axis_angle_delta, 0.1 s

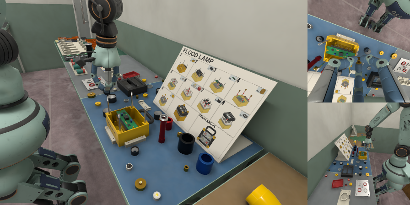R 269 -167 176, -7 9 -99, 18 98 8, 8, tips 0 -12 146, 10 6 145, -11 6 146. Base. Camera 123 -700 459, 46 71 -53, 85 -52 5

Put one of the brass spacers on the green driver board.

position: 0.0 0.0 -0.4; rotation: -0.29 -0.96 -0.01 0.8; gripper: 0.0; thumb: 0.0 0.8 -0.4; index: -1.0 -0.5 -0.5; middle: 1.2 -0.7 -0.8
base: 0.0 0.0 0.0
